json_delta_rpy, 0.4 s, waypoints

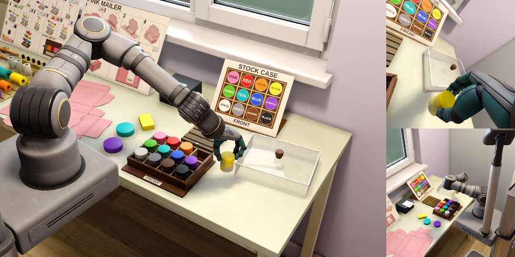R 455 -224 117, 1 -1 -100, 86 -52 1, 33, tips 13 16 104, 18 61 105, 3 62 105. Base. Camera -359 -742 894, 64 50 -58, 63 -78 2

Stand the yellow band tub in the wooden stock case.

{"arm": {"position": {"x": 32.8, "y": 110.3, "z": -15.0}, "rotation": {"roll": 0.2, "pitch": 0.2, "yaw": -3.3}, "grip": 0.23, "thumb": {"thumb_x": 0.9, "thumb_y": 13.6, "thumb_z": -2.9}, "index": {"index_x": -0.4, "index_y": -8.8, "index_z": -1.9}, "middle": {"middle_x": 0.2, "middle_y": -5.6, "middle_z": -1.3}}, "base": {"forward": -0.1, "left": 0.0, "turn_left": 0.0}}
